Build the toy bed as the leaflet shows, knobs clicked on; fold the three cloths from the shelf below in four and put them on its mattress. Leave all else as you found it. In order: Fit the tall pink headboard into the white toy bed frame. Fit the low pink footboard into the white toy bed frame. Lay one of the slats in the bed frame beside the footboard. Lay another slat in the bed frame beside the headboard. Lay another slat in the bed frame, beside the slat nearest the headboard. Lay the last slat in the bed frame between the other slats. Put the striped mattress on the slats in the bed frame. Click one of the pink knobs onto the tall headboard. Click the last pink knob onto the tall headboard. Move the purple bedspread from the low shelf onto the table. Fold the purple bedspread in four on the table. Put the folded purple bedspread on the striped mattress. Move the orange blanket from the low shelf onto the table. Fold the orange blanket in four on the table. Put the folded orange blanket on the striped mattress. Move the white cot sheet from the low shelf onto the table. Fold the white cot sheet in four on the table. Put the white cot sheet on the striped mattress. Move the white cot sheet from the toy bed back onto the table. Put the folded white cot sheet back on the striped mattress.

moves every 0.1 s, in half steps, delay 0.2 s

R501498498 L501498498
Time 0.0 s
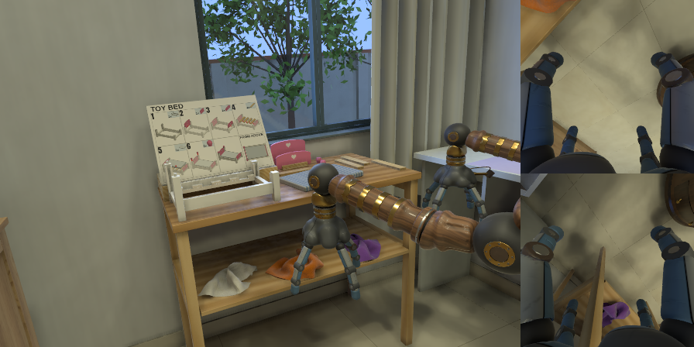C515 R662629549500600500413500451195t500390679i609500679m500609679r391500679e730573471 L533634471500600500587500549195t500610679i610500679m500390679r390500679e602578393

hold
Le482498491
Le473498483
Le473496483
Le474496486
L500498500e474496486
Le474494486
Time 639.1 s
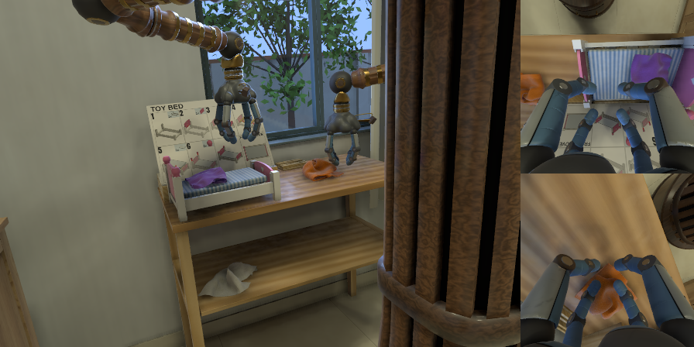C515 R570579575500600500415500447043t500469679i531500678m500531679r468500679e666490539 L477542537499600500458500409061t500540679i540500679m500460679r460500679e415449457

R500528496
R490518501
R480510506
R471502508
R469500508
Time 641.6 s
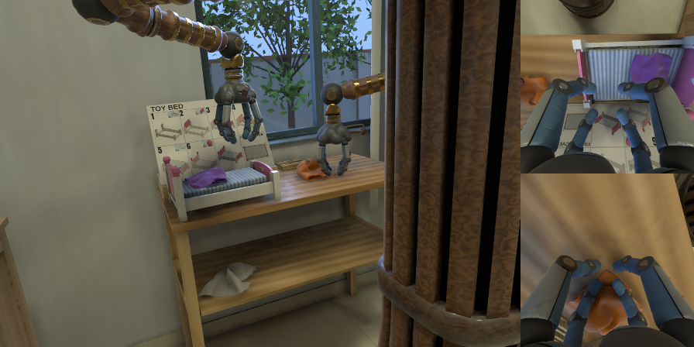C515 R562588577500600500415500447038t500471679i529500679m500528679r472500679e657495541 L477542537499600500458500409061t500540679i540500679m500460679r460500679e415449457

R501506498r498500501
Rm500502501
hold
R501506498r497500501
hold
Rm500503502
Rr496500502
hold
Rm499503502
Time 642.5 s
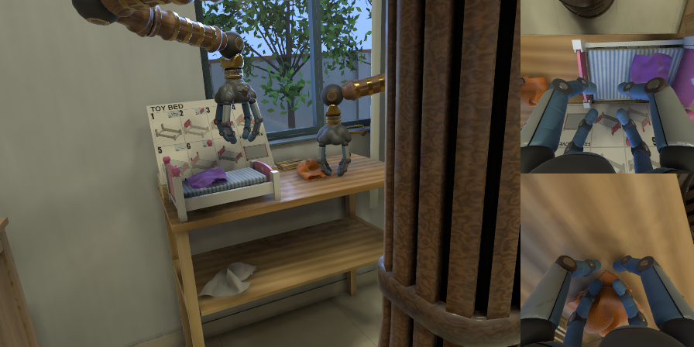C515 R562589577500600500415500447038t500471679i529500679m500528678r472500678e657496540 L477542537499600500458500409061t500540679i540500679m500460679r460500679e415449457

Rr495500502
Rm499504502
Rt500505499i496500500m500498501r502500501
Rt500506500i495500500m500496501r503500501
Rt500505500i495500500r504500501
Rt500505500i495500500m500495500r504500500
Rt500505500i495500500m500495500r505500500
Rt500505500i495500500m500496500r504500500
Rt500505500i494500500m500496501r504500501
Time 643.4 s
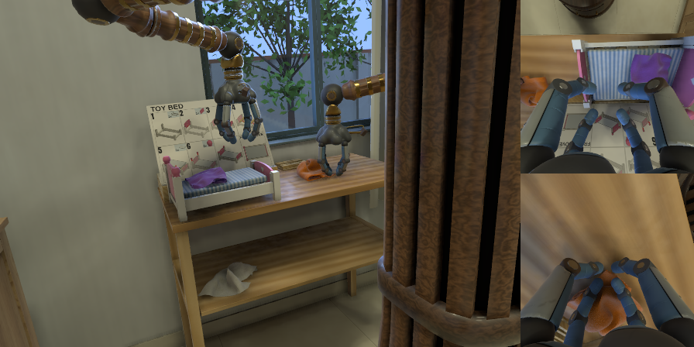C515 R561589577499600500415500447026t500478679i523500679m500523678r476500679e657496540 L476542537499600500458500409061t500540679i540500679m500460679r460500679e415449457

Rt500505500i494500500m500497501r504500501
Rt500505500i494500500m500496501r504500501
Rt500506499i494500499m500496500r505500500
Rt500506499i493500499m500495500r501500500
Rt500507499i492499498m500500499
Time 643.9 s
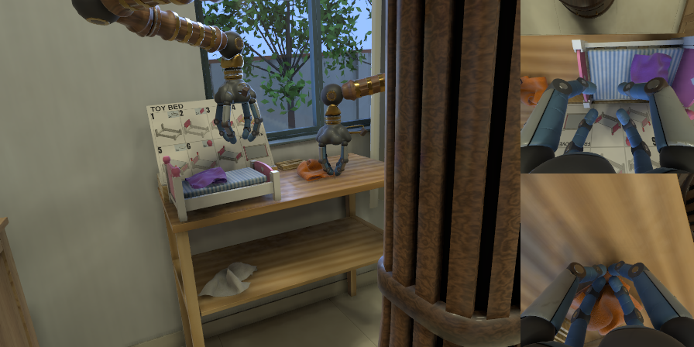C515 R561589577500600500415500447012t500485680i516500680m500517679r483500679e657495540 L476542537499600500458500409061t500540679i540500679m500460679r460500679e415449457

R504508498t500505499i497499498m500500499
R504506498t500506497i491499495m500493497r508501497
R502506497t500508495i486498493m500487495r513500495
Rt500509494i484498492m500486494r514500493
R502508497
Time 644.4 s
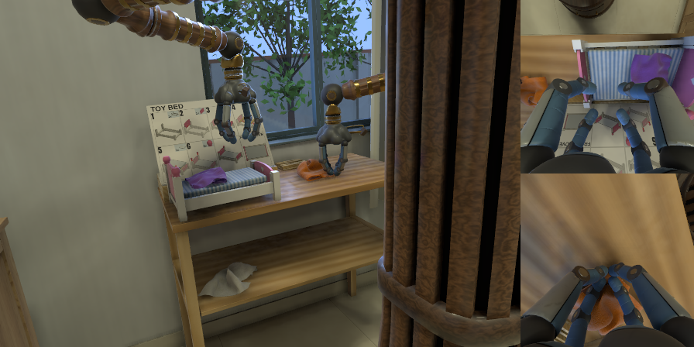C515 R561589577500600500415500447009t500488681i515502681m500517679r482500679e657495541 L476542537499600500458500409061t500540679i540500679m500460679r460500679e415449457

hold
R504506498
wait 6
R501508498
hold
hold
R502506497
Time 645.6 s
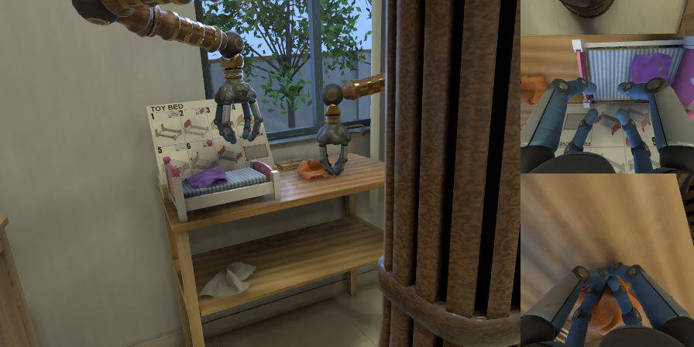C515 R561589577500600500415500447000t500493677i514499680m500513679r485499679e657495540 L476542537499600500458500409061t500540679i540500679m500460679r460500679e415449457

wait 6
R503508499
hold
hold
R502506497
hold
hold
hold
R501504498t500506496i482501490m501486492r516501492
R501500498t500512492i474501483m501478486r524501485
R504492498t500516489i468501478m500472481r530501480
R502486497t500516489i468501478r530501480
R501480498m501473481
